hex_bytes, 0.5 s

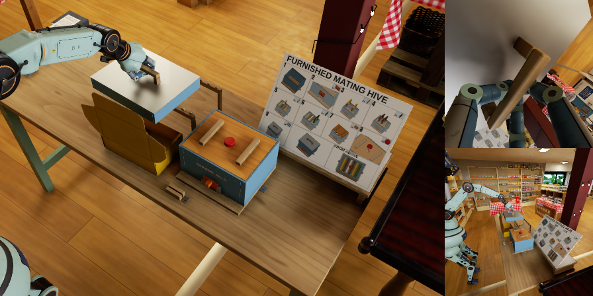R -239 991 1134, 35 82 46, 48 -58 66, 0, tips 0 -12 144, 5 -2 144, -4 -1 144. Base. Camera 1284, 0 78 63, 100 0 0

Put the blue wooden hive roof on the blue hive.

2348068308257FD7F9B77800800800800800800800800800800800800
